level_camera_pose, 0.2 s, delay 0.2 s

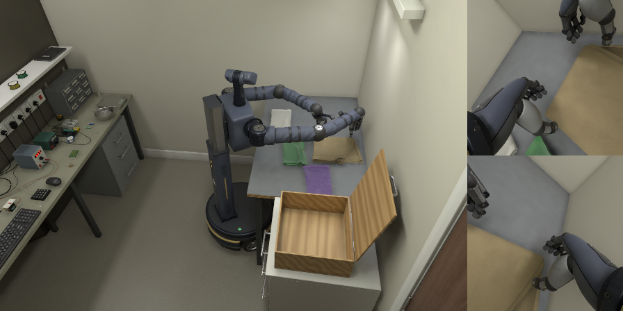R 667 1428 1763, -5 99 -14, 29 14 95, 66, tips 15 6 124, 21 87 125, 4 87 125, -13 88 121, -27 87 110. L 478 1428 1796, -9 99 -12, -59 -15 -79, 65, tips 15 -7 124, 21 -87 125, 4 -87 125, -12 -88 122, -28 -89 109. Base. Camera 1517, -4 67 74, 100 7 0
R667857691495599486529514595066t500500500i500500500m500500500r500500500l500500500 L620857699491599488441485421065t500500500i500500500m500500500r500500500l500500500 B500500500

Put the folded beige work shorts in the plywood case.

R666868691497599485519516597066l500503499 L620868699492599487446485417066
